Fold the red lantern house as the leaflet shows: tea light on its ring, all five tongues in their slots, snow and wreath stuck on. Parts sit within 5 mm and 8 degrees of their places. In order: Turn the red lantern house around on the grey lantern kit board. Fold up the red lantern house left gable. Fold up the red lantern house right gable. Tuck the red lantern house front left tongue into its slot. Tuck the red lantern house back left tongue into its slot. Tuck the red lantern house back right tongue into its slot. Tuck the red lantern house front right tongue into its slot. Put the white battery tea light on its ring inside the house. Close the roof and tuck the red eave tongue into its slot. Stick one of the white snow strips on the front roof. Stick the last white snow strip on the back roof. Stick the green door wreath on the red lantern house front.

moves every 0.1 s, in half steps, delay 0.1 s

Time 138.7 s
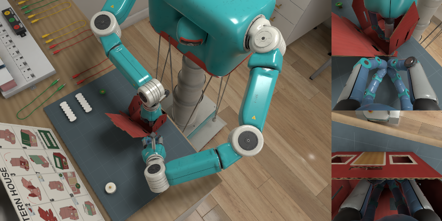C562 R495748372499600497509497400000t500497623i506500623m500504623r494500623e453683431 L497740346483563575558445560002t500508618i506500617m500493618r494500617e573691329

L516484470484450494500t500508505i510500506m500491505r490500505
L510490486492474498500t500503502i502500502m500499501r499500501
Lt500506503i507500504m500494504r494500504
Lt500503502i505500503m500495503r494500503
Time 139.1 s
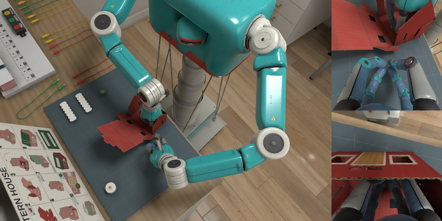C562 R495748372499600497509497400000t500497623i506500623m500504623r494500623e453683431 L499739342468569565542449575009t500512621i510500620m500490620r491500620e584688326

L502496499499496498500
L506492498492484491500
L509488499487474484500
L509486496486470483500
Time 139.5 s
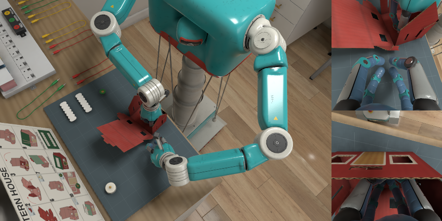C562 R495748372499600497509497400000t500497623i506500623m500504623r494500623e453683431 L500738342466574558530450581017t500515623i515500623m500485623r485500623e588685325

L509486499484468479500
L508484509483462471500
L508480519480458463500
L509480521478456459500
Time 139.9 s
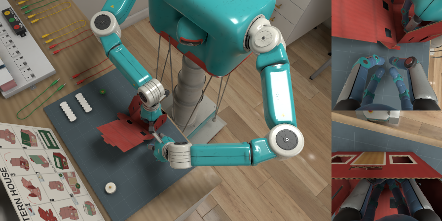C562 R495748372499600497509497400000t500497623i506500623m500504623r494500623e453683431 L501735342468585541502457590017t500515623i515500623m500485623r485500623e590678324

L508482519479458461500
L506486516483464468500
L503488512487474477500
hold
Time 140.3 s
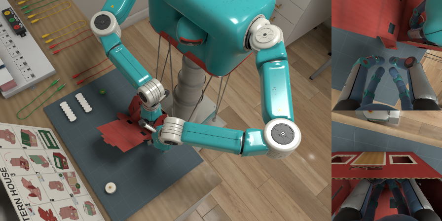C562 R495748372499600497509497400000t500497623i506500623m500504623r494500623e453683431 L503733345483596521468474591017t500515623i515500623m500485623r485500623e584669323

hold
hold
hold
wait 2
L502498503
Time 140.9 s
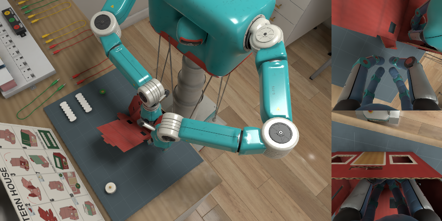C562 R495748372499600497509497400000t500497623i506500623m500504623r494500623e453683431 L503732346485597519465476590017t500515623i515500623m500485623r485500623e582668323

L502498503502500499500
hold
hold
L488506501510506501500
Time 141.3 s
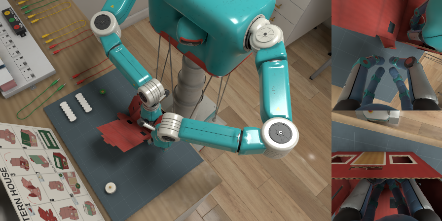C562 R495748372499600497509497400000t500497623i506500623m500504623r494500623e453683431 L503732346485597520464476590017t500515623i515500623m500485623r485500623e582668323

L477516501520512501500
L473520503516510502500
L477520505507506503500
L483520511501502502500
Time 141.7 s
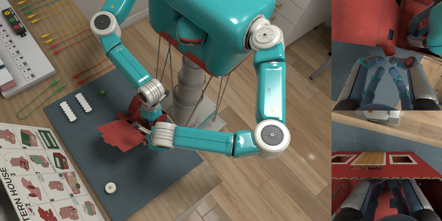C562 R495748372499600497509497400000t500497623i506500623m500504623r494500623e453683431 L498736347486594530471467590017t500515623i515500623m500485623r485500623e577673324

L489522512500498500500
L495518511501494497500
L500512507502488496500
L502502506509472489500
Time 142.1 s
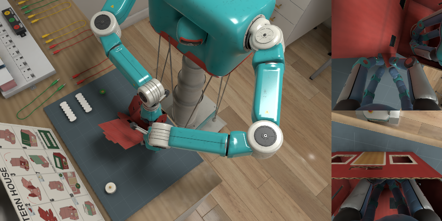C562 R495748372499600497509497400000t500497623i506500623m500504623r494500623e453683431 L497740349486594531466466588016t500515623i515500623m500485623r485500623e575675324

L502496503518454481500e496498501
L502492499521442474500
L503492498520440472500
L504492499517442472500
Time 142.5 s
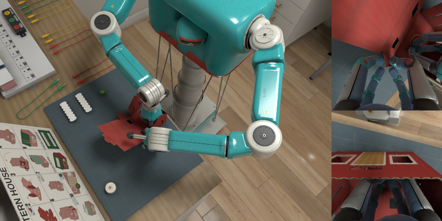C562 R495748372499600497509497400000t500497623i506500623m500504623r494500623e453683431 L497739350488591539430465562016t500515623i515500623m500485623r485500623e574675324

L503494498514446471500
L499496498507450471500
L497498499501458473500
L496498501497472481500
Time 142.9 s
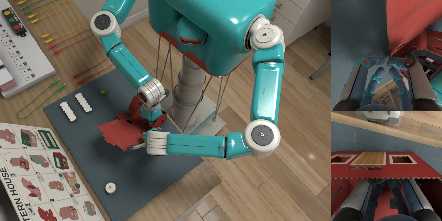C562 R495748372499600497509497400000t500497623i506500623m500504623r494500623e453683431 L497739349492591541409477533016t500515623i515500623m500485623r485500623e573675324

L496500501493486490500
L496500501495494496500
hold
hold
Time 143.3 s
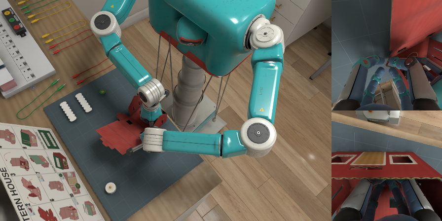C562 R495748372499600497509497400000t500497623i506500623m500504623r494500623e453683431 L496739349494592538404484524016t500515623i515500623m500485623r485500623e570673325

L503498501
hold
hold
L500498500t500499500i499500500m500501500
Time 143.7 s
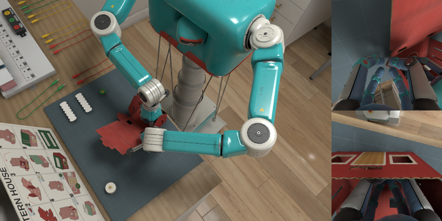C562 R495748372499600497509497400000t500497623i506500623m500504623r494500623e453683431 L497739349494592538404484524016t500515623i515500623m500485623r485500623e570673325

Lt500498499i497500499m500503499r503500499
Lt500494497i490500496m500510496r509500496
Lt500498499i497500499m500503499r503500499
Lt500495498i493500496m500507496r507500497
Lt500495498i492500496m500507497r507500497
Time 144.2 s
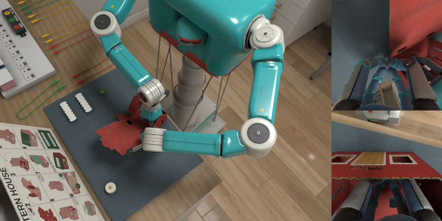C562 R495748372499600497509497400000t500497623i506500623m500504623r494500623e453683431 L497739349494592538404484524007t500511621i510500621m500491621r489500621e570673325

Li493500496m500506497r506500497
Li494500497
Lt500497499i495500498m500503499r503500499
Lt500498500i497500499m500501500r501500500
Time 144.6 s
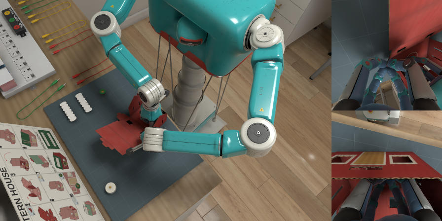C562 R495748372499600497509497400000t500497623i506500623m500504623r494500623e453683431 L496739350494592538404484524003t500510621i509500621m500493620r492500620e570673325

Lt500499500i498500499m500500501r500500501
Lt500500501i499500500m500499501r499500501
Lt500501500i501500500m500498501r498500501
Lr498500500
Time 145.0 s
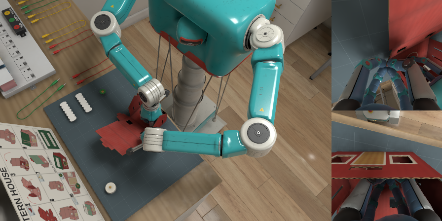C562 R495748372499600497509497400000t500497623i506500623m500504623r494500623e453683431 L496739349494592538404484524005t500510622i510500622m500492621r491500621e570673325

hold
Lt500500501i500500501m500499501r499500501
Lm500499501r499500501
L498500501499506503500t500501501i501500501m500497501r499500501
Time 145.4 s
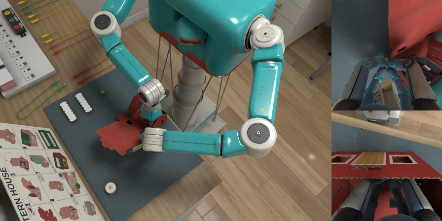C562 R495748372499600497509497400000t500497623i506500623m500504623r494500623e453683431 L497739349494592538404484524007t500511622i511500622m500490622r489500622e570673325

L495502503499512506500e491496501
L493502504497516507500i501500500
L493502504494516506500t500501500
L492502506492518506500t500502500i502500500m500498500r498500501
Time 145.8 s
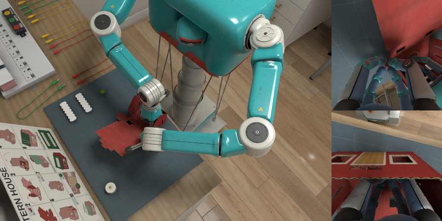C562 R495748372499600497509497400000t500497623i506500623m500504623r494500623e453683431 L496740350494593537407482531010t500512623i512500623m500488623r489500622e569673325

L492502506491518504500
L495500503492512503500t500501500r498500501
L498500501
Lr499500500
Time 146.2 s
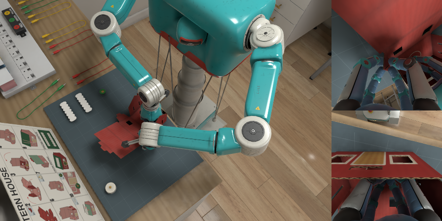C562 R495748372499600497509497400000t500497623i506500623m500504623r494500623e453683431 L494741351496595532412481543014t500514623i514500623m500487623r487500623e566672326

L500498500
L500498500498502501500
L498500501497506502500
L497502499497508502500
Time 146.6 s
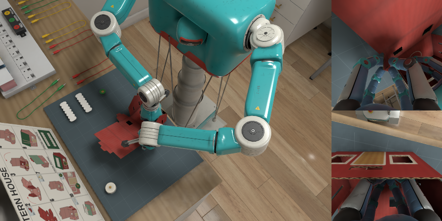C562 R495748372499600497509497400000t500497623i506500623m500504623r494500623e453683431 L494741351495595531412481544014t500514623i514500623m500486623r486500623e566672326

L496502501
hold
Li499500500
Li499500501
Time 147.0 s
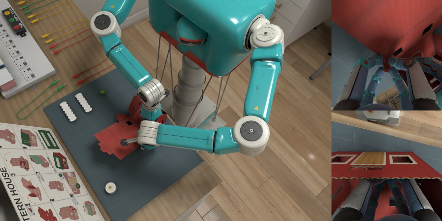C562 R495748372499600497509497400000t500497623i506500623m500504623r494500623e453683431 L493741351496595530414481547014t500514623i514500623m500486623r486500623e566673326

Lr501500500
hold
Lt500498500m500502500r502500500
Lt500497499i494500497m500504498r505500498
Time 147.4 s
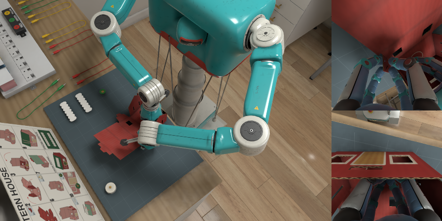C562 R495748372499600497509497400000t500497623i506500623m500504623r494500623e453683431 L493741351496595530414481547014t500514623i514500624m500486623r486500623e566673326

Lt500494497i488500494m500509496r510500495
Lt500500501i499500500m500500501r501500500
Lt500501501i501500501
Li502500501r500500501
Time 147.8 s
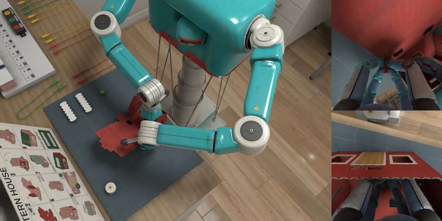C562 R495748372499600497509497400000t500497623i506500623m500504623r494500623e453683431 L494741351496595530414481547006t500509622i510500623m500490622r488500623e566673326

Lt500501500
hold
hold
hold
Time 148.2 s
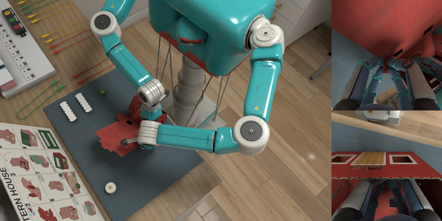C562 R495748372499600497509497400000t500497623i506500623m500504623r494500623e453683431 L493741351496595530414481547011t500512623i513500624m500488623r488500624e566673326

Li500500499
Lr501500499
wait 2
L505496497t500507501i507500500m500493500r493500500
L511492495i508500500r491500500
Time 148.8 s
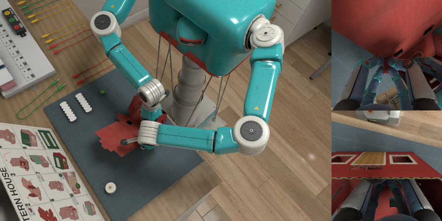C562 R495748372499600497509497400000t500497623i506500623m500504623r494500623e453683431 L493741351496595530414481547011t500512623i513500623m500488623r488500623e566673326

L513492494t500506500
L508492494i503500500r496500500
L504492492r499500500
L502488489i499500500
